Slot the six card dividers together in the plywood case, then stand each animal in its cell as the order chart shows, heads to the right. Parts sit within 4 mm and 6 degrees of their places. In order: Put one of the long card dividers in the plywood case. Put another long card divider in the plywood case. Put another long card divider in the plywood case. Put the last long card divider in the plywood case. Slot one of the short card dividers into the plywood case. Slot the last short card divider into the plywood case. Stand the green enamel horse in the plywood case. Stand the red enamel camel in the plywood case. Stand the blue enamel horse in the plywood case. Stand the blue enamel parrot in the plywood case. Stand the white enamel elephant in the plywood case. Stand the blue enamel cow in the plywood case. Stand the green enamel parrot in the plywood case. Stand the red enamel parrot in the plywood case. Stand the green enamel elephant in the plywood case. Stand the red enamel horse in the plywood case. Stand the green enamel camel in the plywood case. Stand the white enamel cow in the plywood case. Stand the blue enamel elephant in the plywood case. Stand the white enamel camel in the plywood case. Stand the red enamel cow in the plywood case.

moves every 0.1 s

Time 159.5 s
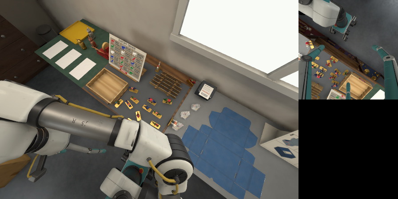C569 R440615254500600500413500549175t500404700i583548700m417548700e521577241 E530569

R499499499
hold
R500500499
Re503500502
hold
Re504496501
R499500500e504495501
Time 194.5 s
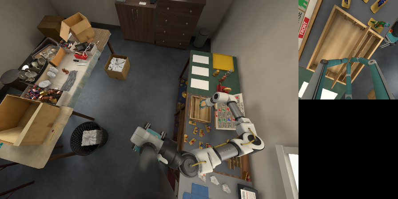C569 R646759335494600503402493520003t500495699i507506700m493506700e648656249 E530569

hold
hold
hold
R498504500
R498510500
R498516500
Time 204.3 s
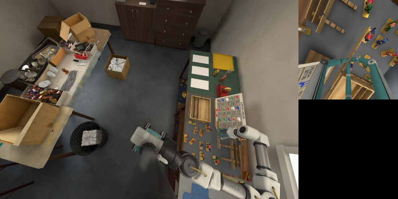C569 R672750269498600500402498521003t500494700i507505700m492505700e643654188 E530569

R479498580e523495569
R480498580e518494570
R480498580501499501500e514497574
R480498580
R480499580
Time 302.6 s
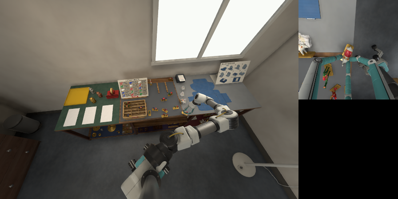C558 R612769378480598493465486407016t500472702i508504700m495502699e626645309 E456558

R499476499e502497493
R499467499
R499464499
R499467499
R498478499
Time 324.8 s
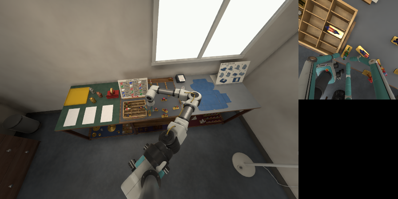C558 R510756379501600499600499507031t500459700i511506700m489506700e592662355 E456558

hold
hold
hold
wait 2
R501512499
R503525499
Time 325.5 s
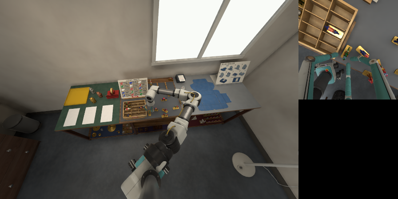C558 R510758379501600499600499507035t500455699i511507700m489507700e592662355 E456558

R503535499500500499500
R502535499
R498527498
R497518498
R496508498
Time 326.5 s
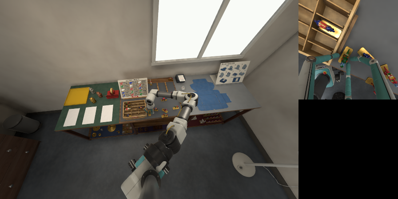C558 R510771379502600499600498507032t500459699i511507700m489507700e589667357 E456558

Rt500503502
hold
Rt500502501
Rt500501501
Rt500501501i499499499
Rt500502501i498499498
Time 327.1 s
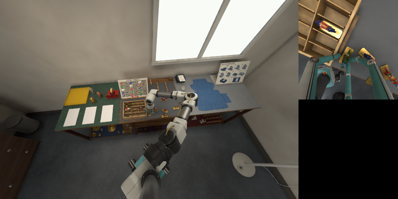C558 R510771379502600499600498507021t500464702i506504700m494504700e589667357 E456558

hold
Ri498499498
Ri498499499
Ri498499500
Ri499500501
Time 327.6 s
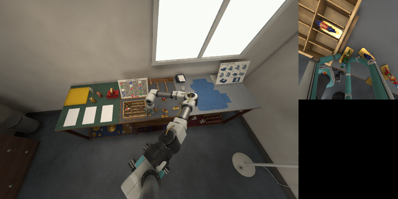C558 R510771379502600499600498507019t500465702i505503699m494504700e589667357 E456558

Ri500500501
hold
R500498498i500499501
R500493498i499498500
R500486499
R500476499i498498499
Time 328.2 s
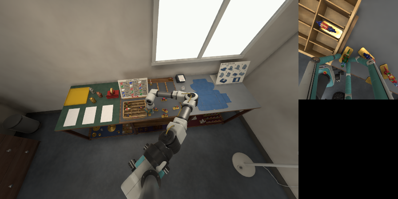C558 R510770379502600499600498507019t500465702i506502700m494504700e589667357 E456558

R499468499i499500499m501499499
R499465498i500501499
R500467498i500501500
R500478498
R500488498
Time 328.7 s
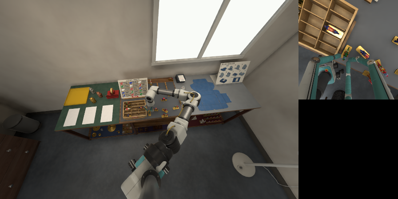C558 R510757379502600499600498507019t500465702i506503700m494503699e592663356 E456558

hold
R500498499
hold
Rt500497498i504503499m495503500
hold
Rt500496498i505503500m495503500
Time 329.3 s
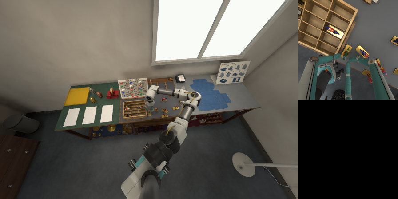C558 R510756379502600499600498507025t500463700i509505699m491505699e592663355 E456558

Rt500494499
Rt500493499
Rt500495500
hold
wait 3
R501512499500499500500
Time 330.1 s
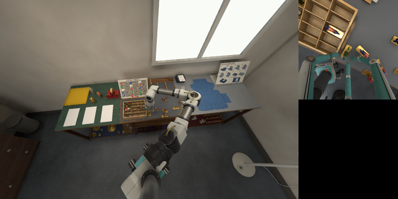C558 R510756379502600499600498507034t500455700i511506700m489506699e592663356 E456558

R502525499
R502535499
R500535499
R499528498e493506504
R497518498
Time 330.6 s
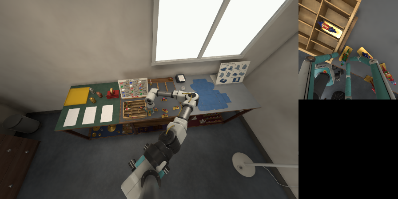C558 R511769379502600499600498508033t500457699i511506700m489506699e590666357 E456558

R496508498t500498500
Rt500492500
Rt500488501
Rt500488501
Rt500488501
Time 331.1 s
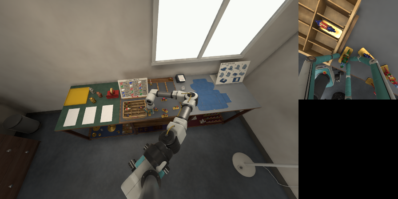C558 R510771379502600499600498508031t500460699i511506700m489506699e588666357 E456558

Rt500498501i495497500m505497500
Rt500503502
Ri495497500m505497500
Ri498499500
Rt500500501
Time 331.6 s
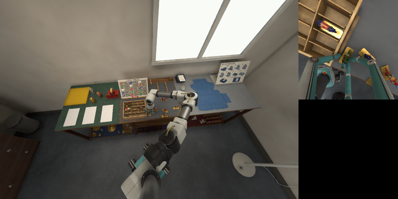C558 R510771379502600499600498508020t500465701i506504700m494503699e588666357 E456558

Rt500501501i498498499
Ri497498499
Rt500501501i496497499
Rt500501501i496497499
Ri498498499
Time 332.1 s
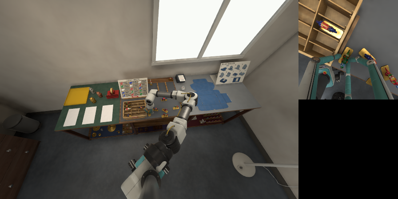C558 R510771379502600499600498508018t500466702i505502699m493503700e588666357 E456558

Ri500500499
Ri501501500
hold
hold
R500493499
R500486499
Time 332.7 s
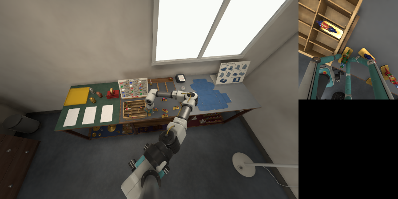C558 R510770379502600499600498508018t500467702i506503699m494503700e589666357 E456558

R500475499
R499467499m501500500
R499464498
R500468498
R500478498
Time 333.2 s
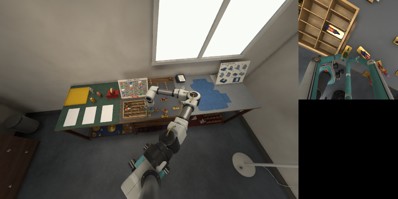C558 R510757379502600499600498508018t500467702i506503699m494503700e591663356 E456558

hold
R500496499
hold
hold
R506499506500488500500
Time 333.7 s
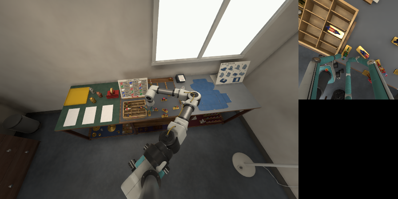C558 R510756379502600499600498508018t500467702i506503699m494503700e592662356 E456558

R513499512501475500500
R517499516501462500500
R517499516500454501500
R516499515500450501500
R516499515500449501500
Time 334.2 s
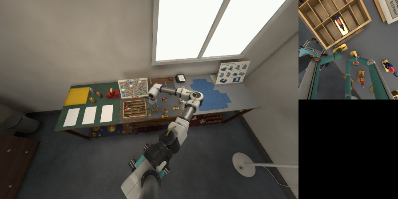C558 R517756386501600500577499564018t500467702i506503699m494503700e595660354 E456558

R516499515500449501500
R516499515500449501500
R517500515500455500500
R517500515500463500500
R512499511500476500500
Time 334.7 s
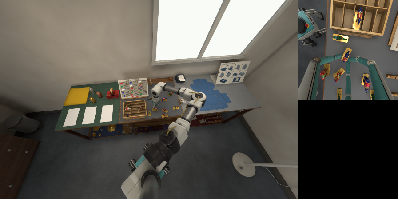C558 R524757394500600500522500598018t500467702i506503699m494503700e598658351 E456558

hold
hold
hold
hold
Rt500497498i505503500m495503500
hold
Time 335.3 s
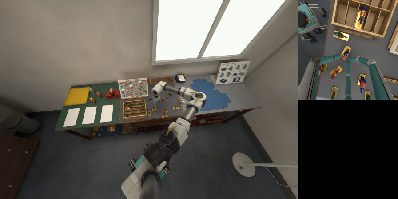C558 R525757395500600500515500599023t500465701i508504699m492505700e598658351 E456558

Rt500497498i505503500m495503500
Rt500498499
Rt500498499
hold
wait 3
R500511498
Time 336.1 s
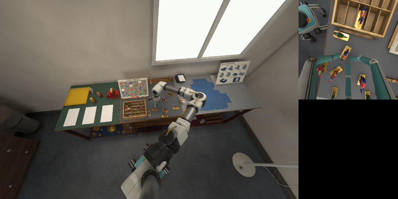C558 R524757395500600500515500599030t500462699i512506700m488507700e598658351 E456558

R500523498
R500531498
R500531498
R500523496
R500515494
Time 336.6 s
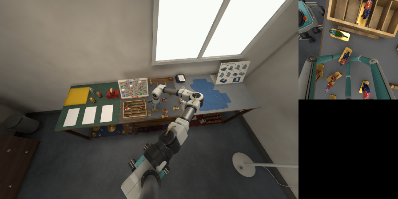C558 R524769394500600500515500599030t500462699i512506700m488507700e596661352 E456558

R499507495
hold
hold
hold
Rt500507500i495497500m505497500
Rt500503502
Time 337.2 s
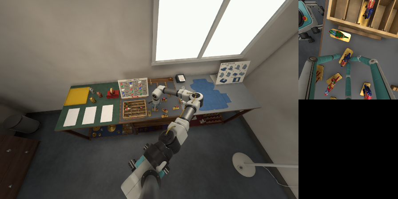C558 R524770393500600500515500599025t500465699i510505700m491505700e595662353 E456558

Rt500503502i495497500m505497500
Rt500503502i497499500
Rt500506501
Rt500507500
Rt500508500
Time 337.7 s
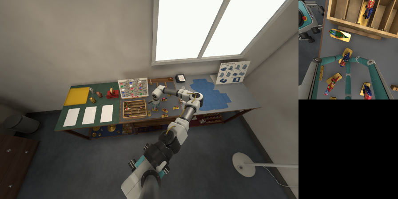C558 R524770393500600500515500599015t500472702i506503700m494504700e595662353 E456558

Rt500508500
Rt500508500
Rt500509499
Rt500509498m501499499
Ri499497499m502497499
